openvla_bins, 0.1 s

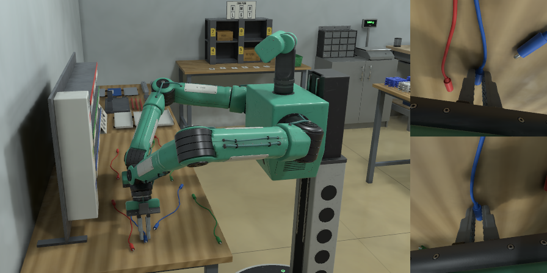R -277 233 1758, -10 72 69, -97 7 -22, 12. L -203 336 1466, 8 99 -6, 97 -7 23, 12. Base. Camera 822, 0 -94 -33

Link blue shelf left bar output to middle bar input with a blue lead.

128 128 128 128 128 128 1 128 128 128 128 128 128 0 128 128 128
